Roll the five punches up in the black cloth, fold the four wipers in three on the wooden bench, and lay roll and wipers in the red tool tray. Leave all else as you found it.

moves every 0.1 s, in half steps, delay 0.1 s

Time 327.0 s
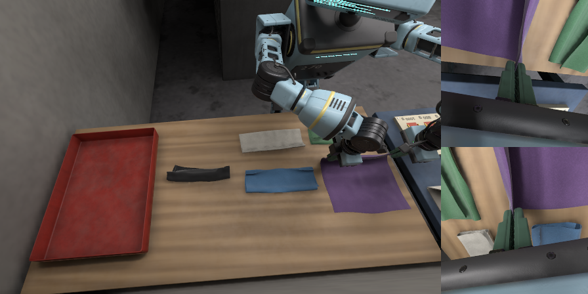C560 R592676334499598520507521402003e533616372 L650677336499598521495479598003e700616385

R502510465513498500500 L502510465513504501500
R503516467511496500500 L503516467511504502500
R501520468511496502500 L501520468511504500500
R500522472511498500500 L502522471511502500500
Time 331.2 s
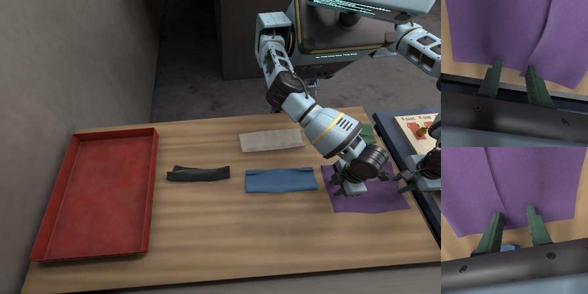C560 R594687309500600500509500400034e546624369 L652689312500600500498500600034e687624380

hold
hold
R499494498 L499494498
R497488497500502500500 L497488499
R496482495500504500500 L496482495
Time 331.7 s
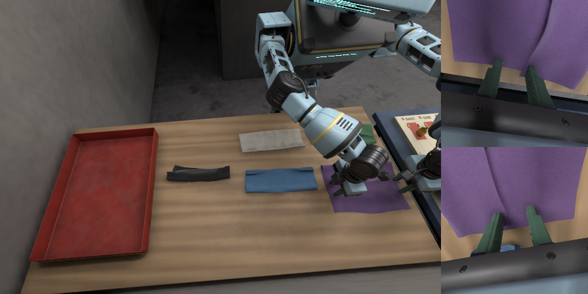C560 R594687309500600500509500400034e546624369 L651688312500600500498500600034e687624380

R495482491 L495480491
R494484485500502500500 L494484485500498500500
R493488481500504500500 L494488483
R494492485 L494492485500498500500
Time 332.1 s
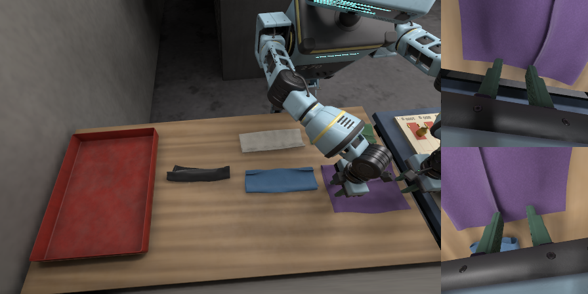C560 R592683307500600500507500400034e547623369 L650684310500600500497500600034e683624379

R497496491 L497496491
R498498494 L498498494
hold
L500500500
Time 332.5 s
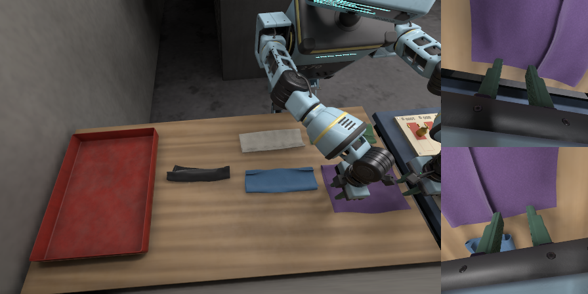C560 R591682305500600500506500400034e549624369 L650683307500600500496500600034e679625379

hold
hold
B501500500
B509500500
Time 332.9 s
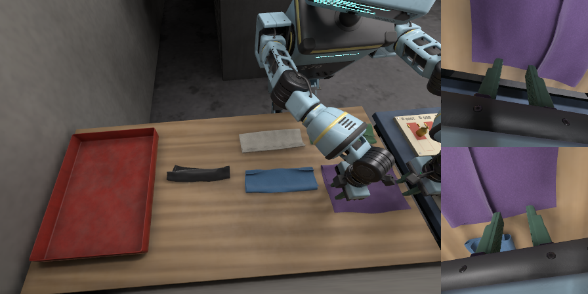C560 R591682305500600500506500400034e549624369 L650683307500600500496500600034e679625379

B523500501
B532500502
B530500502
B517500501
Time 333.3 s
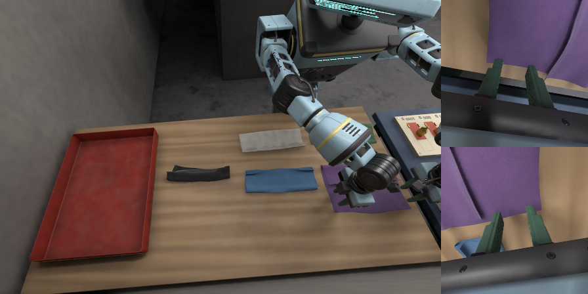C560 R593682297500600500506500400034e550624361 L651683300500600500496500600034e680624371

hold
hold
hold
hold
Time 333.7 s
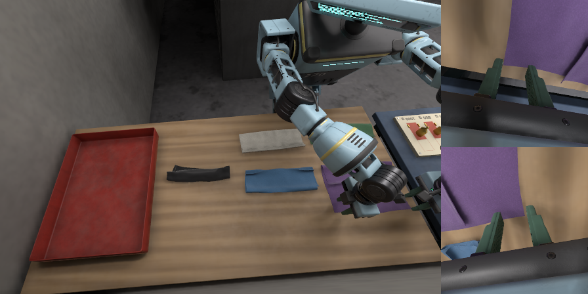C560 R593681293500600500506500400034e551624356 L651683296500600500496500600034e680625366

hold
hold
hold
hold
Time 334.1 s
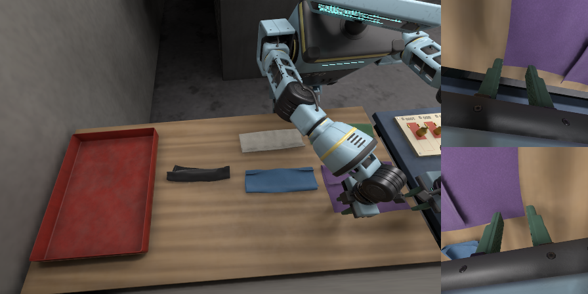C560 R593682292500600500506500400034e551624356 L651683295500600500496500600034e680625367

hold
R500504500 L500506500
R498510501502500499500 L500510500502500499500
R497516499 L499516498
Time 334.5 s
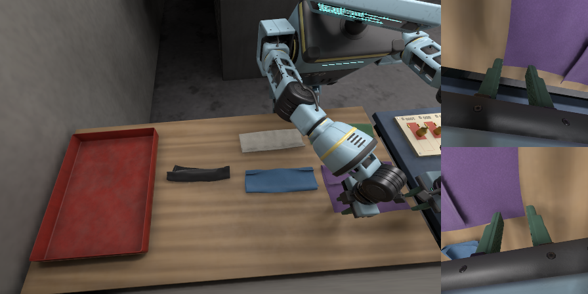C560 R593682292500600500506500400034e551624356 L651684295500600500496500600034e680625367

R497520499503500501500 L497520497503498501500
R497520499503500501500 L497522499504498500500
R498520501504500500500 L497520499
R497516499 L497516499502498499500
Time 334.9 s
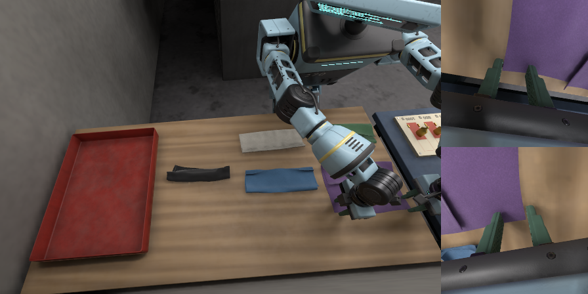C560 R593686292500600502506502400034e552627356 L651687295500600503495497600034e677628366

R500510500 L499510498
R500504500500502500500
hold
hold
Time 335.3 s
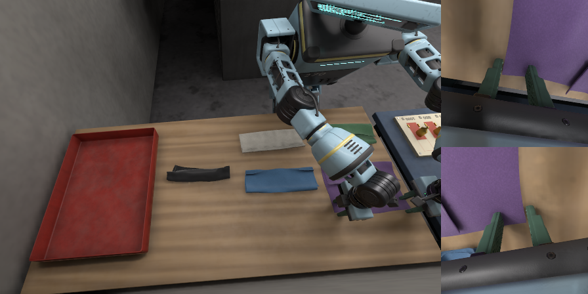C560 R592688292500600503506503400033e553628356 L651689295500600503494497600034e675630366

R500506500500500500497 L499506498500500500497
L499506498500500500497
R499506498500500500497 L500506500500500500497
hold
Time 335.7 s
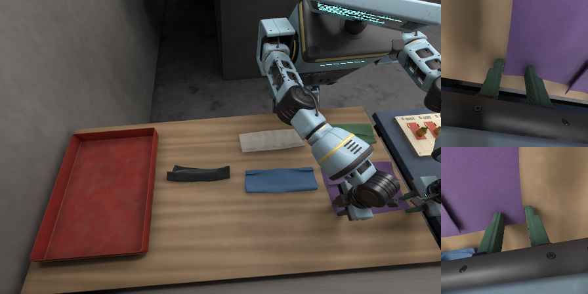C560 R592688292500600504505504400031e553628356 L651689295500600504494496600031e674630366

R499506498500500500497 L499506498500500500497
hold
R499506498500500500497 L499506498500500500497
hold
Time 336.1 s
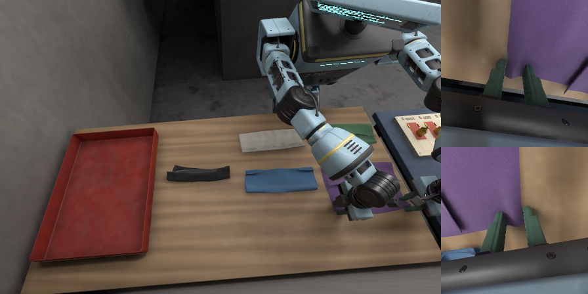C560 R592688292500600504506504400026e553628356 L651689295500600504494496600026e674630366

R499506498500500500497 L501506497500500500497
hold
R499506498500500500497 L501506497500500500497
hold
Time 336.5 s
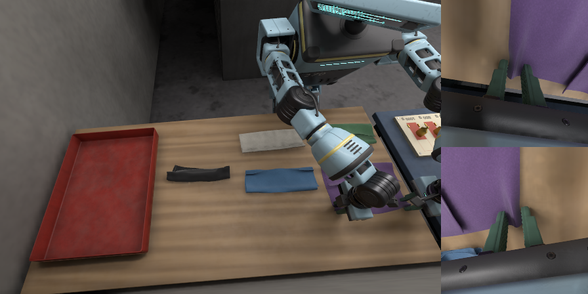C560 R592688292500600504506504400020e553628356 L651689295500600504494496600021e674630366

R499506498500500500497 L499506498498500501497
hold
R499506498500500500497 L501506497500500500497
hold
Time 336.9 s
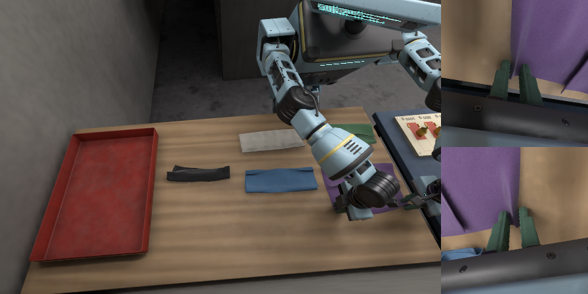C560 R592688292500600504506504400015e553628356 L651689295500600504494496600015e675630366

R499506498500500500497 L501506497500500500497
hold
R499506498499500503497 L501506497500500500497
hold
